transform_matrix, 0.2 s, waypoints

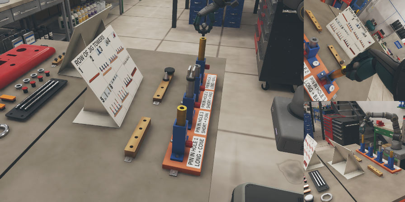R 515 -120 1152, 0 -1 -100, 97 26 0, 25, tips 13 20 104, 18 57 105, 3 57 105. Base. Camera 419 1027 1521, 23 -81 -54, -96 -27 0
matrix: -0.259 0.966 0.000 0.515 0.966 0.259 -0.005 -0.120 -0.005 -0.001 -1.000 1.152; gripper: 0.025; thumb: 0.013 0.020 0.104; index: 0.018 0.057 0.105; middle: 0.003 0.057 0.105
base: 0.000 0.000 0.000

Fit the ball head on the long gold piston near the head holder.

matrix: -0.255 0.967 0.003 0.514 0.967 0.255 -0.008 -0.117 -0.008 0.001 -1.000 1.149; gripper: 0.011; thumb: 0.015 0.040 0.098; index: 0.017 0.045 0.102; middle: 0.004 0.050 0.102
base: 0.000 -0.001 0.000
